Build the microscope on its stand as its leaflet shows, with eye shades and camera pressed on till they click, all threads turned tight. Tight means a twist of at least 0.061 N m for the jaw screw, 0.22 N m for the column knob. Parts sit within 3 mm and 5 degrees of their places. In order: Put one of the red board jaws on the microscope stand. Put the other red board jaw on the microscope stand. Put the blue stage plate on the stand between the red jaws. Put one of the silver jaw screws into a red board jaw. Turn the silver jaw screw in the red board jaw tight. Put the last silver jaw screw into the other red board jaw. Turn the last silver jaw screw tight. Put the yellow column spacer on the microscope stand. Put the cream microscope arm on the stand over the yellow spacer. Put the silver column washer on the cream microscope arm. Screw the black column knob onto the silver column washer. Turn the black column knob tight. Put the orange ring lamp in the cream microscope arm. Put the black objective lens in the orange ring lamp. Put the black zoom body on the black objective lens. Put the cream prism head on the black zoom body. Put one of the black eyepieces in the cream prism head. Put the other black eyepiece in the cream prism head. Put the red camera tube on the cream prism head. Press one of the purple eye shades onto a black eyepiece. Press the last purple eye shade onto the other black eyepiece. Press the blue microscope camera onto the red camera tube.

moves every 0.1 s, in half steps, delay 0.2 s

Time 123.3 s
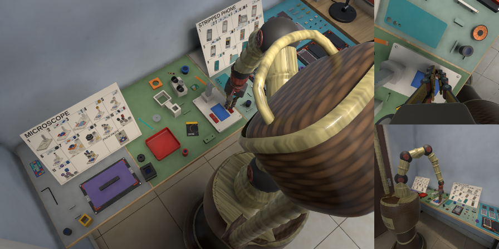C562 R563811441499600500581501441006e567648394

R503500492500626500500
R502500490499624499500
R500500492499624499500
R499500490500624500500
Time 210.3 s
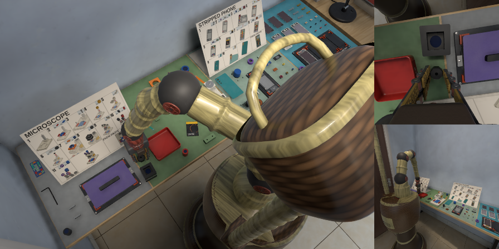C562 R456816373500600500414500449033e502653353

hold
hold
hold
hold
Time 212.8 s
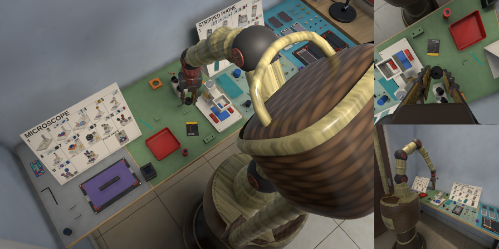C562 R512780431499600500402499481032e546631370

R577470581501512499500
R572476572501512499500
R553496552
R529516530503506497500
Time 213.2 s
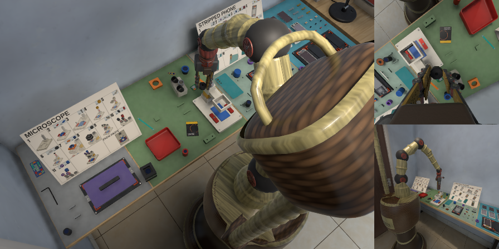C562 R530773450499600500400499492032e555632377

R510518510
hold
hold
hold
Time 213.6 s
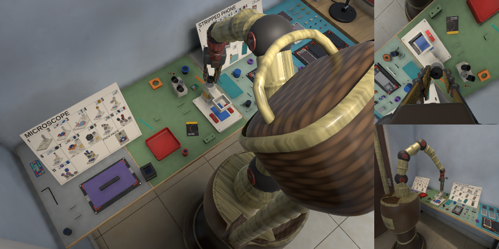C562 R535776456500600501400500496032e556634381

hold
R501498499
R501500499
R502502496
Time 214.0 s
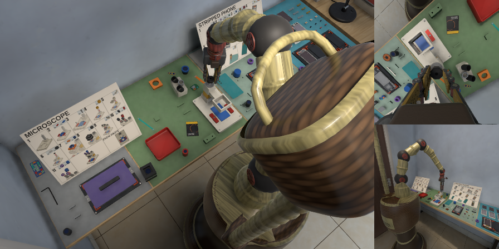C562 R535775456500600501400500496032e556634381

R502504496
R502504496
R500504497
R500504497
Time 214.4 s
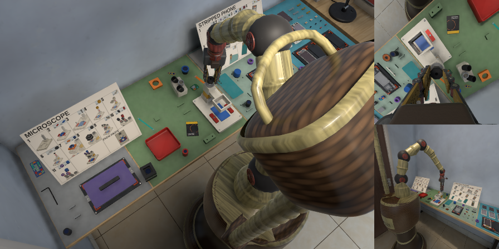C562 R536777456501600501400501496032e556635381

R500502497
R500500497500500500500
hold
Re493498515
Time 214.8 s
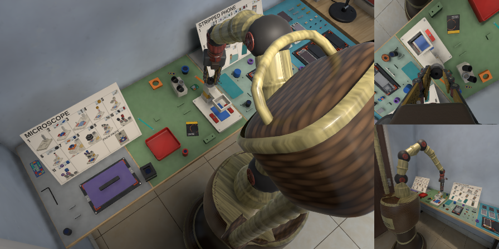C562 R536778456500600501400500496032e556635382

hold
hold
hold
hold
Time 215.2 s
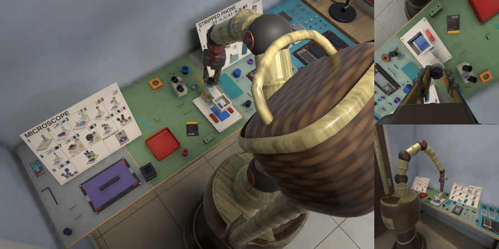C562 R536778456500600500400500496032e555635383

hold
R500496494
hold
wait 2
R500502497
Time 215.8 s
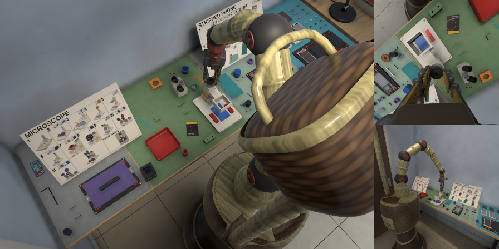C562 R536778455500600501400500496032e555635382

R500508497
R500508497
hold
hold
R502498496500548500500
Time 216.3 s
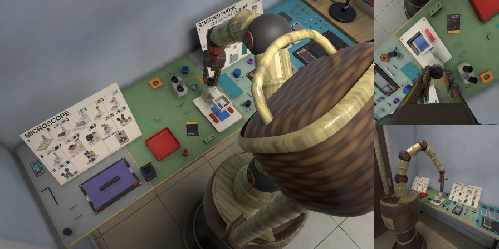C562 R535779456500600500400500496032e555635383

R502498496500598500500
R502498496500624500500
R502496496500624500500
R502498496499624501500
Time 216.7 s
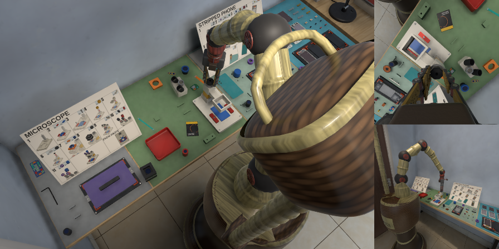C562 R535780456500600500408500538032e555635383

R502498496499624501500
R502498496500626500500
R502498496500626500500
R502496496500626500500
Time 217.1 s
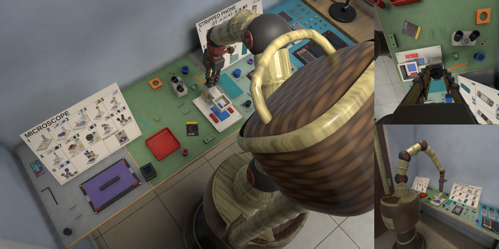C562 R535780456500600500460500592032e555635383

R502496496500624500500
R502496496500624500500
R502496496500624500500
R500496494500626500500
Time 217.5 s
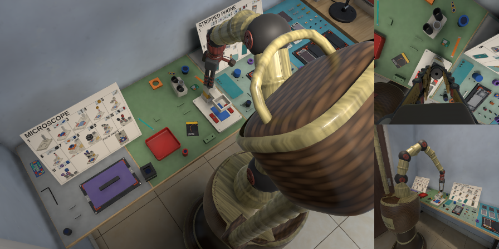C562 R535780456500600500547500589032e555635383

R500496494500626500500
R500496494500624500500
R500496494500624500500
R500496494500626500500
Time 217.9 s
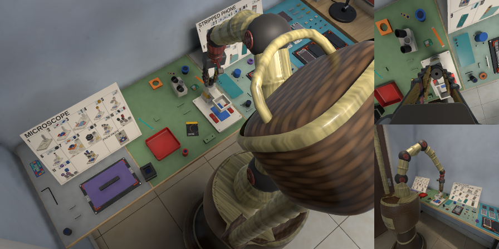C562 R535780456500600500600500509032e555635383

R500496494500626500500
R500498494500624500500
R500498494500624500500
R500498494500626500500
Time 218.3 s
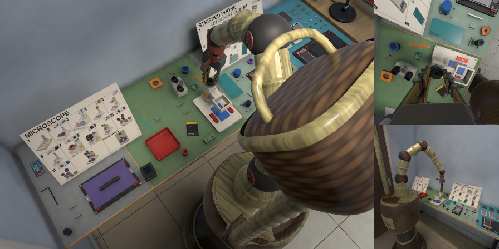C562 R536780456500600501570500428032e555635383

R500498494500626500500
R500498494500624500500
R500498494500624500500
R500496494500624500500
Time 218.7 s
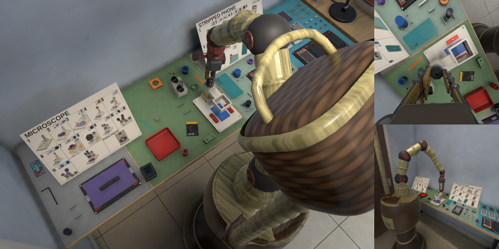C562 R536780456500600501489501401032e555635383

R500496494500618500500
R502496496500576500500
R502496496500530500500
hold
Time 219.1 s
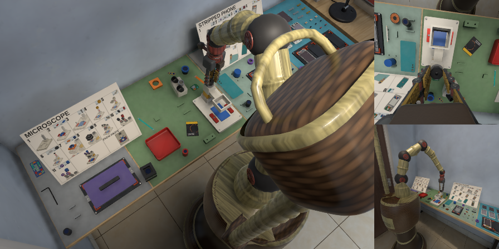C562 R536780456500600501419501442032e555636383

hold
R500496494500500500513
hold
hold
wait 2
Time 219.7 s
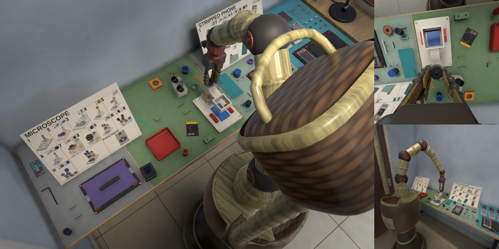C562 R536780456500600501415500447032e555635383

hold
hold
R500498500
R500498500500492500500
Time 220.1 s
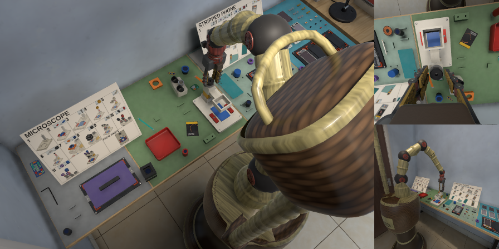C562 R536780455500600500416500446045e555636383

R500496497500452500500
R500496497500410500500
R502496496500386500500
R500496497500382500500
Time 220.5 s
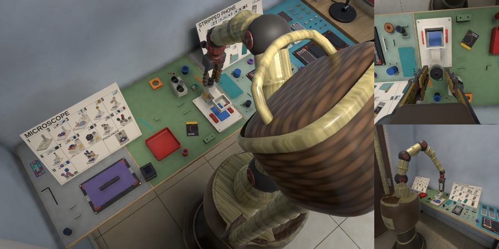C562 R536780455500600500429500429045e555636383

R500496497500382500500
R500496497500380500500
R500498497500380500500
R500496497500382500500
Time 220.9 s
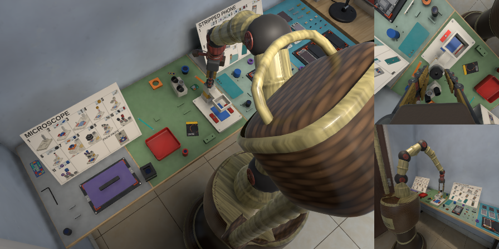C562 R536780455500600500494500400045e555636383

R500496497500382500500
R500496497500380500500
R500496497500380500500
R500496497500382500500
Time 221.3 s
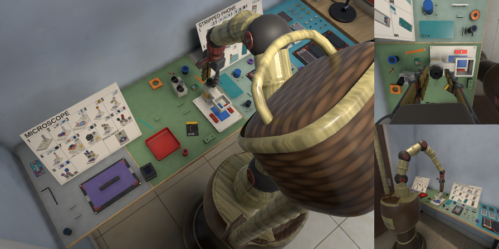C562 R535780455500600500578500437045e555636383

R501496499500382500500
R500498497500382500500
R500496497500380500500
R500496497500380500500
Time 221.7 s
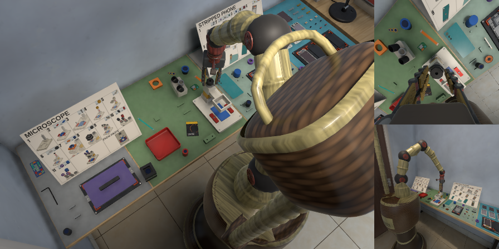C562 R536780455500600500599500517045e555636383

R500496497500382500500
R500498497500382500500
R500496497500380500500
R500496497500380500500
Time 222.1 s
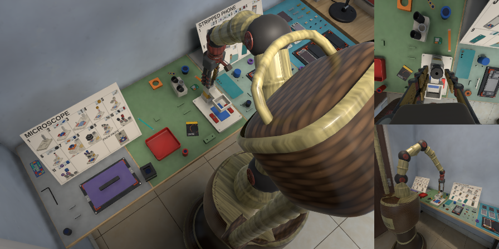C562 R536780455500600500561500579045e555636383

R500496497501382501500
R502496496501382501500
R502496496500382500500
R500496497501380499500
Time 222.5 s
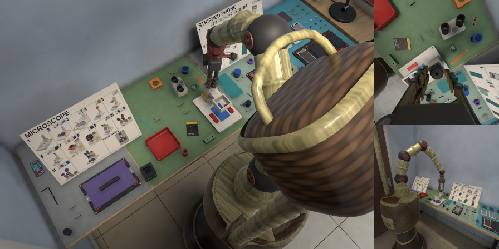C562 R535780455500600500471500596045e556636383

R499498499500380500500
R500496497500388500500
R501496499500428500500
hold
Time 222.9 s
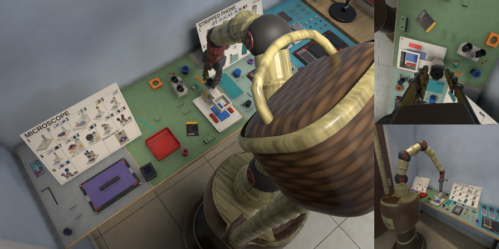C562 R535780455500600500409500542045e555636383

hold
Re496494510
hold
hold
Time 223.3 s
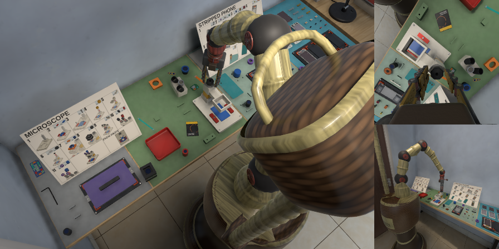C562 R536780455500600500402500522045e555636383

R499498496500500500460
R500498494500500500460
R502496496500500500460
hold
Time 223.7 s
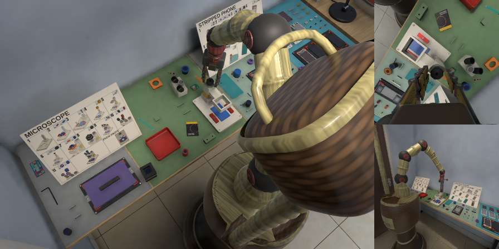C562 R535780455500600500402500522045e555635384

R500496497500500500460
R500498497500500500465
hold
hold
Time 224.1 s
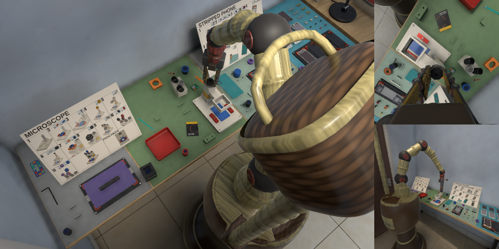C562 R535780455500600500402500522033e555635383

hold
hold
R502498496500508500500
R502498496500548500500
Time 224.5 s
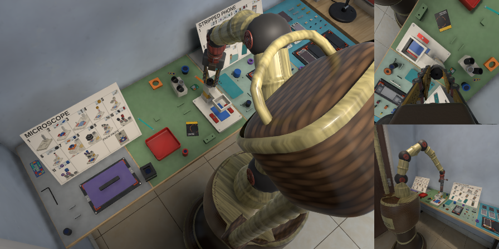C562 R535780455500600500402500522032e555635384

R502498496500590500500
R502498496500616500500
R503498497500622500500
R503498497500622500500
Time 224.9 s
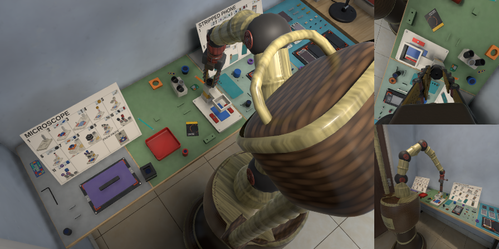C562 R535780455500600500419500559032e555635383

R503498497500622500500
R502498496500622500500
R503498494500622500500
R503498494500622500500
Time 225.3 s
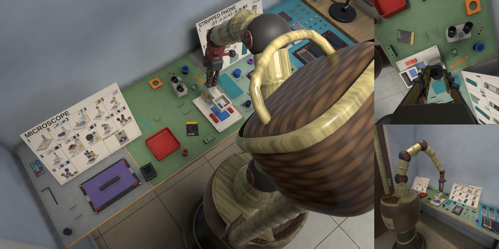C562 R535780456500600500482500598032e555635383

R503498494500622500500
R503498494500622500500
R503498494500624500500
R502498493500624500500
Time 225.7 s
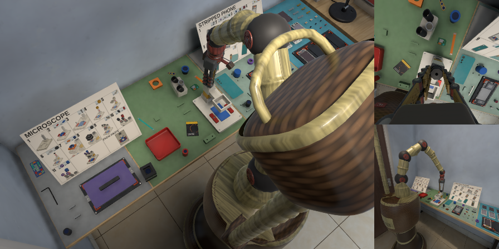C562 R535780456500600501570500571032e555635383

R502498493500622500500
R502498493500622500500
R502498493500622500500
R502498493499622501500
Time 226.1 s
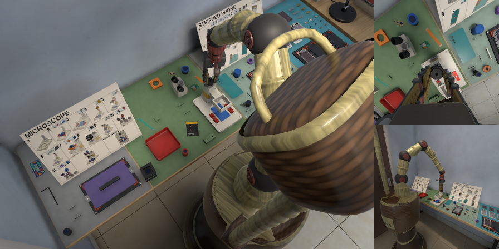C562 R535780456500600501600500493032e555635383

R502498493499622501500
R500498494500622500500
R499498493499622501500
R499498493499622501500
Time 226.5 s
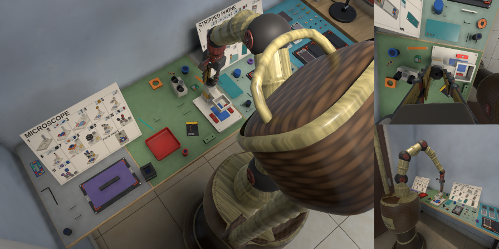C562 R536780456500600501560500420032e555635383

R500498494500622500500
R500498494500622500500
R499498496500624500500
R499498496500624500500
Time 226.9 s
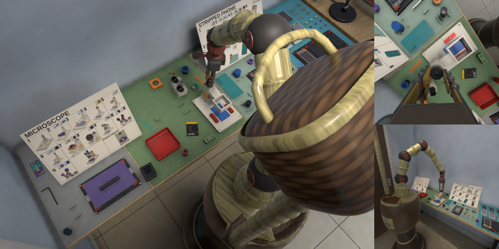C562 R536780456500600501478501402032e555636383

R499498496500614500500
R499498496500572500500
R500498497500530500500
hold
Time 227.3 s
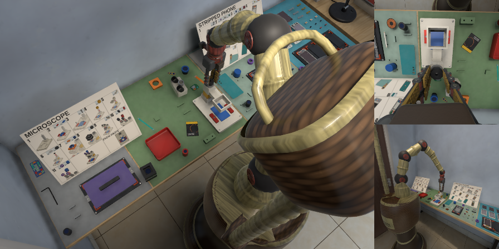C562 R536780455500600500414500449032e555636383

hold
R500498497501500501513
hold
hold
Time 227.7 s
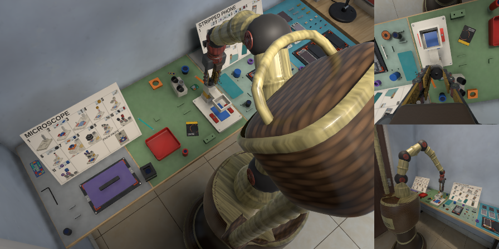C562 R536780455500600500411500454032e555636383

hold
hold
hold
R500494497500492500500
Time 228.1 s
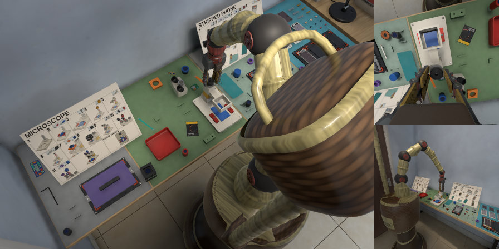C562 R536780455500600500411500454045e555636383

R500496497500452500500
R500496497500410500500
R500496497500386500500
R500496497500382500500
